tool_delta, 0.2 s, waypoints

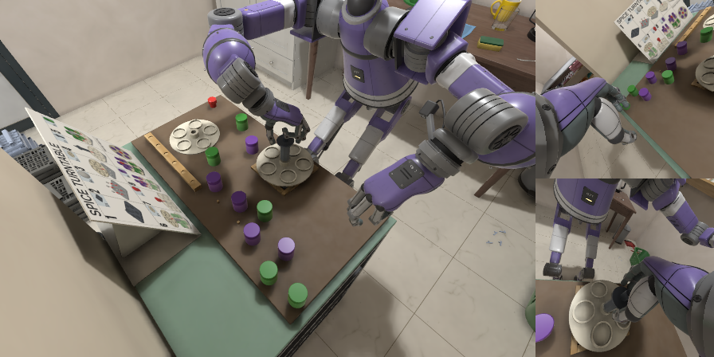R 33 511 538, 1 100 -1, 98 0 17, 52, tips 15 13 125, 24 80 125, 6 81 126, -10 40 66. L 185 448 269, 0 100 0, 94 0 35, 49, tips 15 -14 124, 24 -79 125, 6 -79 125, -10 -40 66. Base. Camera 652, -2 79 62, 100 3 0

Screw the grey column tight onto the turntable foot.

R500500501501501444490t500505500i500495500m501494500r500500500 L500500500500500500499t500500500i500500500m500500500r500500500 B500500500
